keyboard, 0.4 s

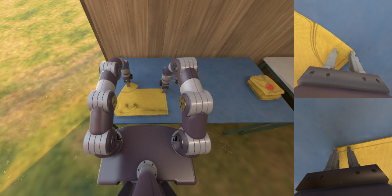R 149 735 508, 0 100 -1, 0 -1 -100, 28. L -170 735 578, 0 100 0, 0 0 100, 38. Base. Head 0 60. Camera 751, 0 87 50, 100 0 0

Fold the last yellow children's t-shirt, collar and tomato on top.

R> f2 z3 L> f4
